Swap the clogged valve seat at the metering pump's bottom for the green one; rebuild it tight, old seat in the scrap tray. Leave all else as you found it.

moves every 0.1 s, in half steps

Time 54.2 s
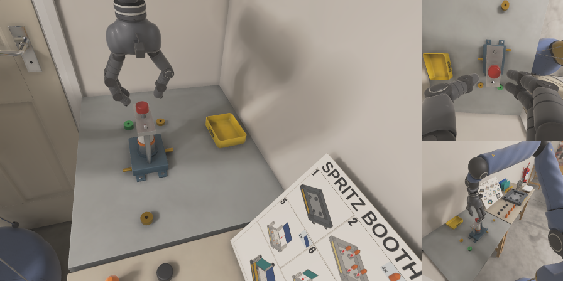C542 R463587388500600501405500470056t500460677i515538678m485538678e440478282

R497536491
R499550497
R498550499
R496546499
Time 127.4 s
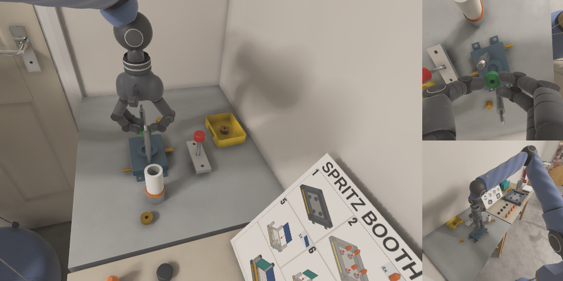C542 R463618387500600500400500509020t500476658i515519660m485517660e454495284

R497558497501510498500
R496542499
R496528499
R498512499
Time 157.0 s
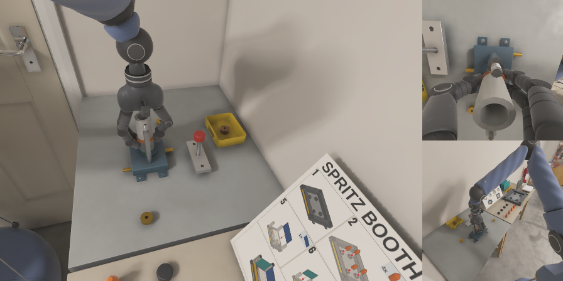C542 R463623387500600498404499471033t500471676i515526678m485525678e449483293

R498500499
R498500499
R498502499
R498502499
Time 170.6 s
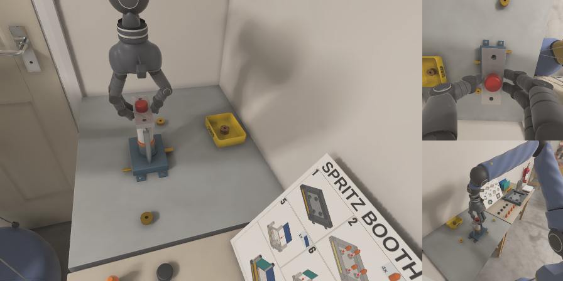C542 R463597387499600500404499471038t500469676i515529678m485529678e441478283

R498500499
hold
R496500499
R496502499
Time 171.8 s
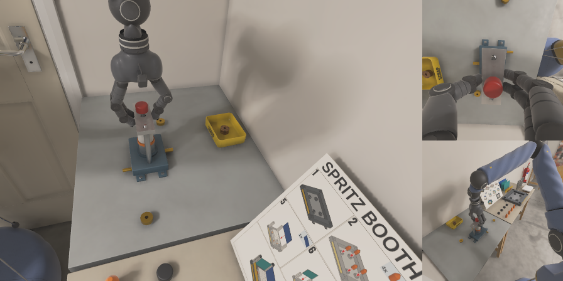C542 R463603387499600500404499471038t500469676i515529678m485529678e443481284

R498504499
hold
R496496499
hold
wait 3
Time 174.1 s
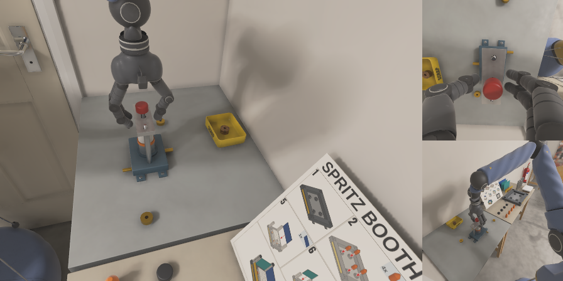C542 R463603387499600500404499471053t500461676i515537678m485537678e443481283

R496466501
R496454501
R496454499
R497464495
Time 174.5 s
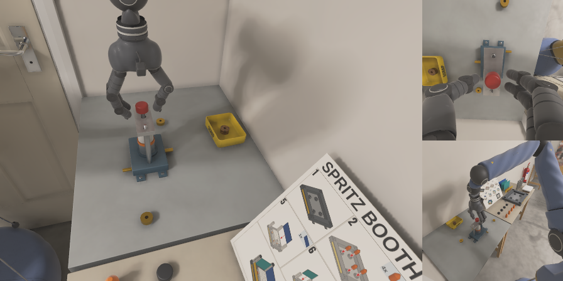C542 R463595387499600501404499471053t500461676i515537678m485537678e440477282

R501480482
R505494464
R506506439
R510510419
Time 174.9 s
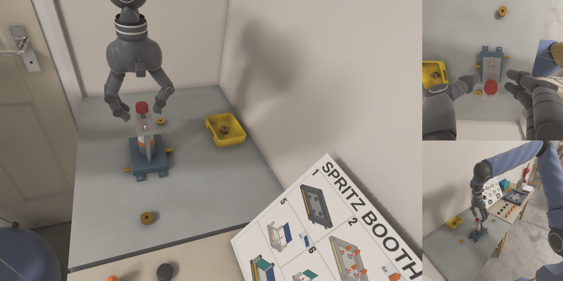C542 R464594379499600501404499471053t500461676i515537678m485537678e438479274

R512516405e475522425
R512524399e456500434
R512532399e457504436
R514540402497500497500
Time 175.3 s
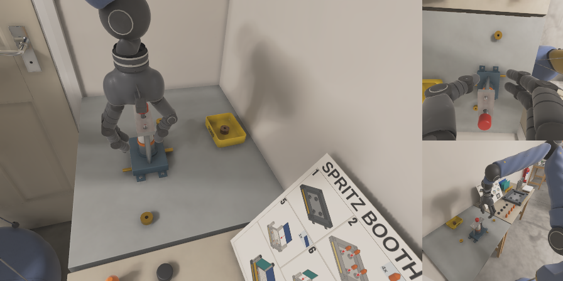C542 R468599358499600501404499471053t500461676i515537678m485537678e430483257

R514552408
R512562414
R509570430
R506574447
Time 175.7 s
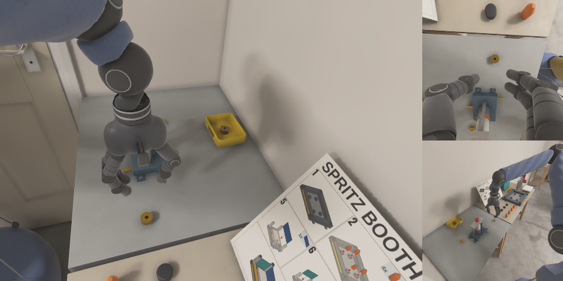C542 R471613340499600501404499471053t500461676i515537678m485537678e427490245

R502570467
R500560481
R499546491
R499532497
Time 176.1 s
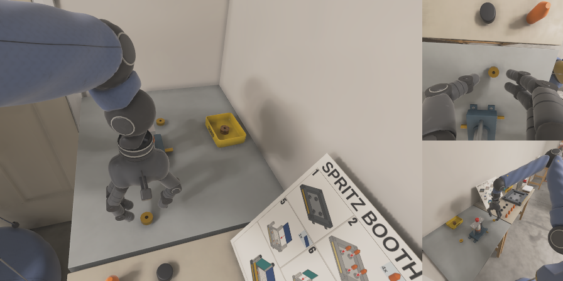C542 R472627335499600500404499471053t500461676i515537678m485537678e430496243

R498516499
hold
hold
hold
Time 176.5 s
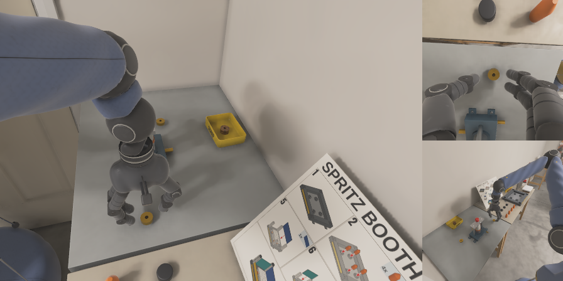C542 R472630334500600500404500471053t500461676i515538678m485537678e431498244

hold
hold
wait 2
R498510499t500501500i500498500m500498500
R498522499t500509500i500490500m500490500
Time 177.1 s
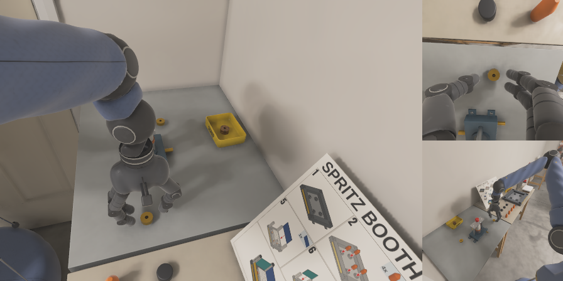C542 R472632334500600500404500471052t500462676i515537678m485537678e432498244

R498524499t500502500i500498500m500498500
R496520499t500509498i500493498m500493498
R496514499t500504500i500495500m500495500
R498508499501500498500i500495500m500495500
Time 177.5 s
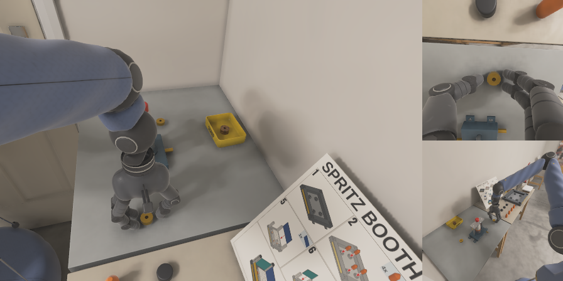C542 R472636334500600500404500471036t500470676i515529677m485529678e434501244

Rt500502501i500497501m500497501
Rt500502500i500498500m500498500
Rt500511497i500492498m500491498
Rt500502500i500498500m500498500
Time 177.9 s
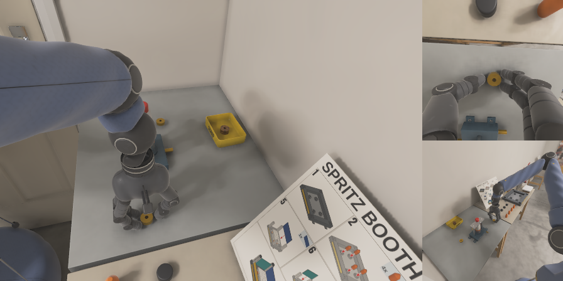C542 R472636334500600500404500471030t500473676i515526678m485526678e434501244

Ri500498500m500498500
Rt500500502i500498501m500497501
Ri500496501
Rt500504500m500496500
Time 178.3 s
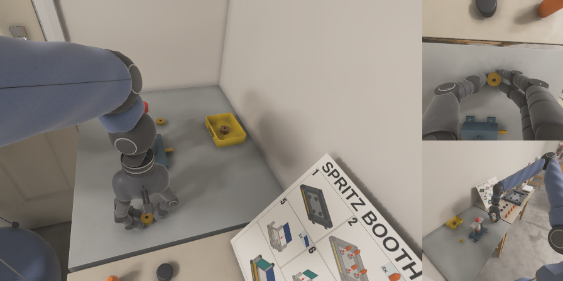C542 R472636334500600500404500471022t500476676i515522678m485521678e434501244

Rt500505500i500495500m500495500
Rt500505500i500494500m500495500
Rt500501500i500499500m500499500
Rt500505498i500495498m500496498
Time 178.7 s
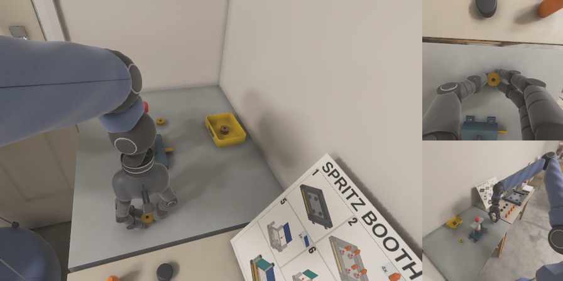C542 R472636334500600500404500471019t500477677i515520679m485519679e434501244

Rt500511495i500491496m500492496
Rt500515494i500488495m500489496
Ri500489496
Ri500489496
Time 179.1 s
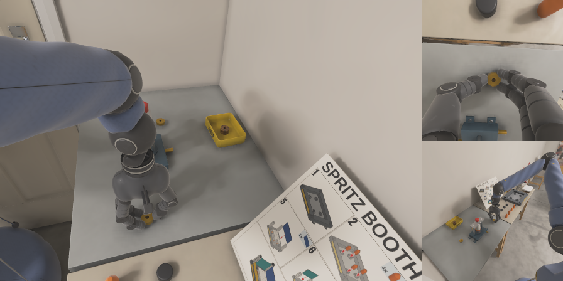C542 R472637334500600500404500471017t500479676i515519678m485518678e434501244

hold
hold
R497486501
R497474501
R496456505
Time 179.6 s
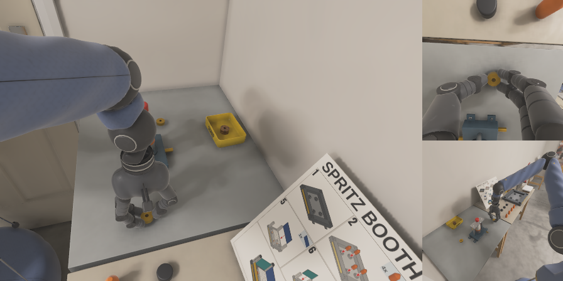C542 R472634334500600500404500471016t500479676i515519678m485518678e433500244

R495440511
R494426525
R494416540
R491414556e503468532
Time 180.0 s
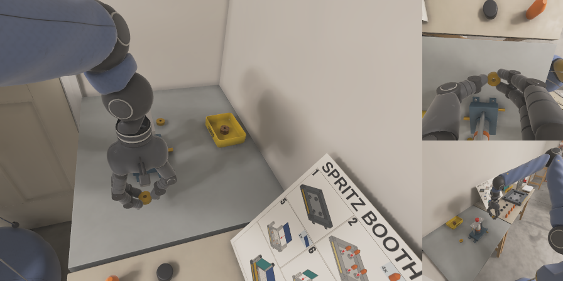C542 R472619340501600500404501471016t500479676i515519678m485518678e430494245

R490420566e510468543
R490426572e514470548
R489432576
R488440580
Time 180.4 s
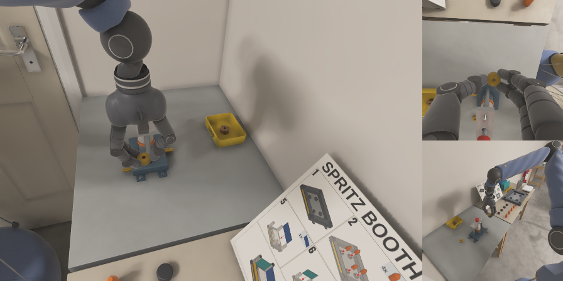C542 R469603355500600500404500471016t500479676i515519678m485518678e432485256

R488448578
R489458570
R490468560
R494478546
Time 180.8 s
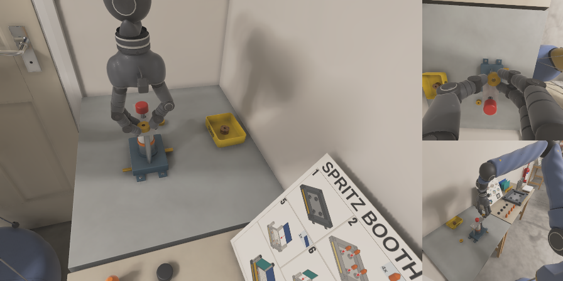C542 R468595369500600499404500471016t500479676i515519678m485518678e434478269

R494486534
R494498519
R498506508
R497506501
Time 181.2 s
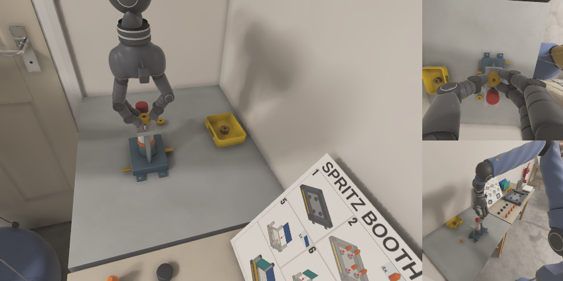C542 R467594376500600500404500471016t500479676i515519678m485518678e436477274

hold
hold
hold
hold
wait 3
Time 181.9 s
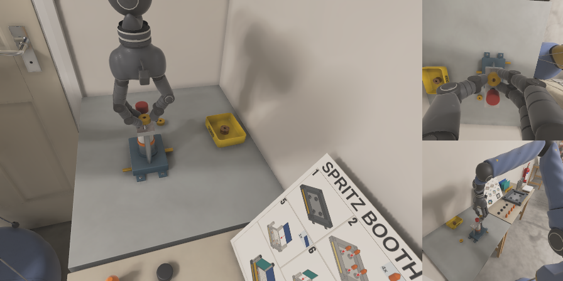C542 R467594376500600500404500471016t500479676i515519678m485518678e436478274

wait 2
R496500499
hold
R496500499
R497502501
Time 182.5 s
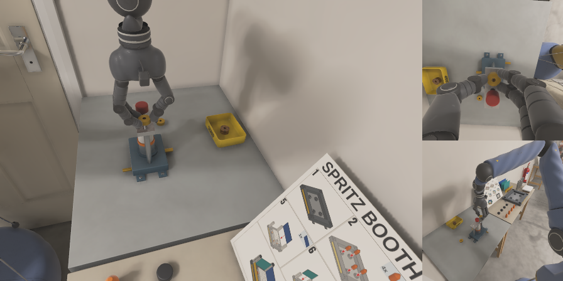C542 R467595376500600500404500471016t500479676i515519678m485518678e436478273

R497502501
R496502499
R496502499
R498504499
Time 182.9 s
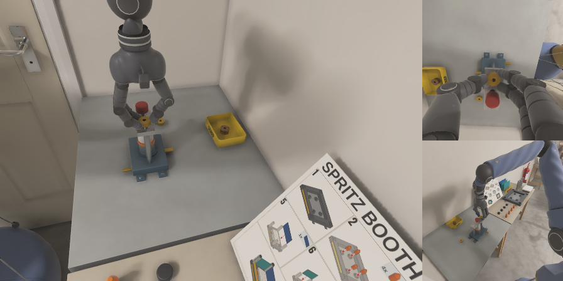C542 R467596376500600500404500471016t500479676i515519678m485518678e437479274

R498504499
hold
R496498499
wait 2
Rt500508497i500494498m500494498
Rt500501500i500499500m500499500
Rt500499500i500501500m500501500
Rt500498500i500503500m500503500
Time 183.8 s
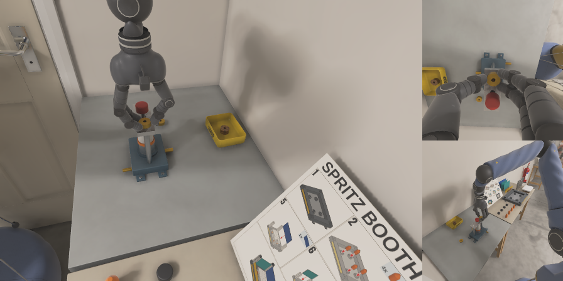C542 R467597376500600500404500471019t500477677i515519678m485518678e437479274

Rt500497500i500504500m500504500
Rt500496500i500504500m500504500
Ri500503500m500503500
Rt500499500i500503500m500503500
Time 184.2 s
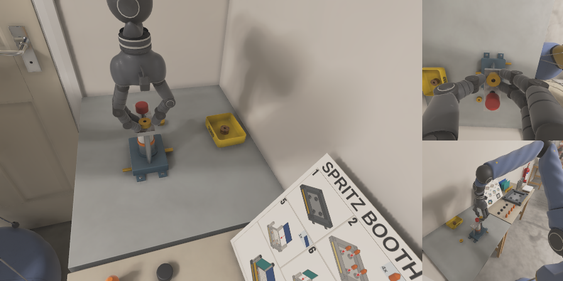C542 R467598376500600500404500471027t500473677i515523678m485523678e437479274

Rm500503500
hold
Rt500499500
Rt500499500
R487498507
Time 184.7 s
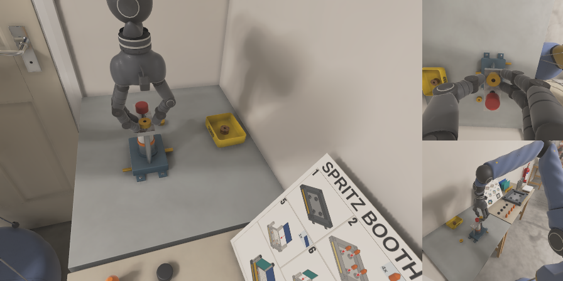C542 R467598376500600500404500471030t500473677i515525678m485525678e437479274

R466498521
R468498515
R495498484
R510496453t500503499
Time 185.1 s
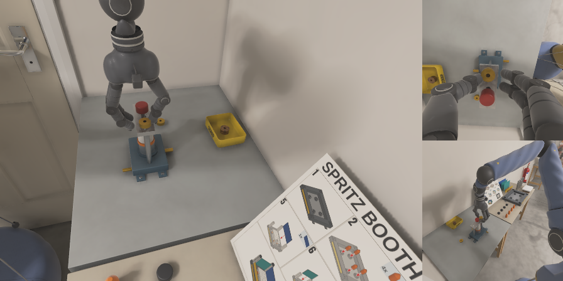C542 R463598377501600500404501471034t500469677i515525678m485525678e437479274

R504498434t500505499
R511498443t500508498
R548496475
R556496509t500501500
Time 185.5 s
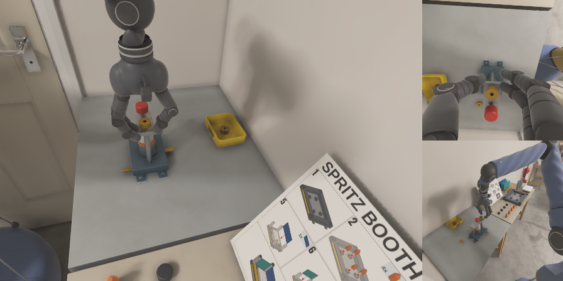C542 R471597368500600501404500471028t500475676i515525678m485525678e435482266

R518500535
R483498549t500498501
R476498557501500498500m500492499
R479500546m500488498
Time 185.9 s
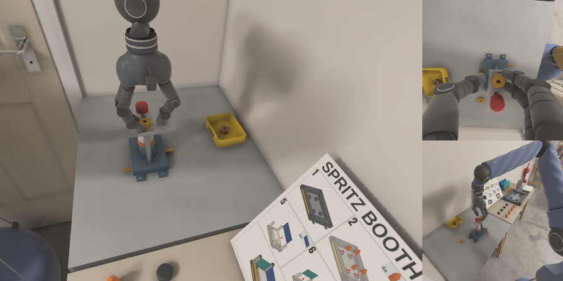C542 R469598377500600499405499470034t500473677i515530679m485529679e438479275

R474498523m500489498
R466498508m500497500
R461496503i500494499m500501500
R471496491
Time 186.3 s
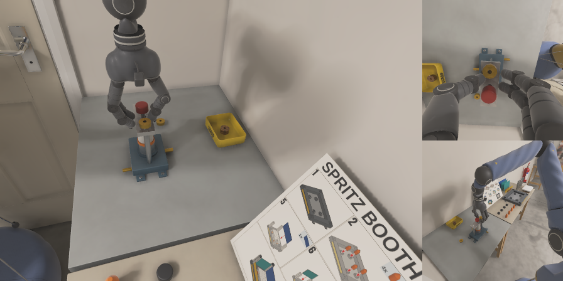C542 R463598379500600500405500470030t500473677i515525678m485524678e438479277

R499496470i500499500
R513498450i500501500e489516455
R503498436t500505499i500501500
R509498444t500506498
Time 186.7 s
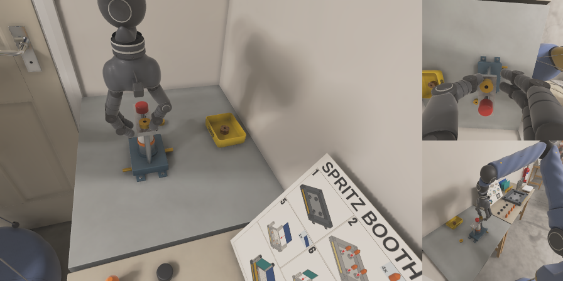C542 R465598369500600501405500470032t500471677i515525678m485525678e435481267

R546496474t500507498
R558498509t500502499
R518500535t500499500
R483498549
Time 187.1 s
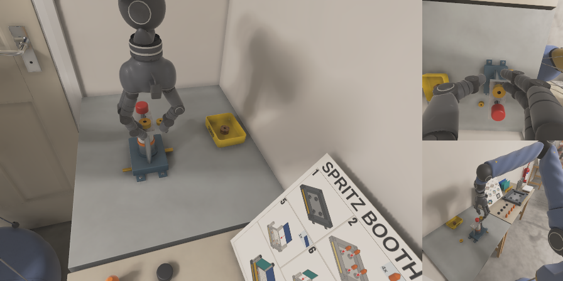C542 R472598371499600500405499470034t500474676i515526678m485535679e437481270

R476496557m500492499
R479498546m500488498
R474498523m500489498
R466498508i500493499m500497500
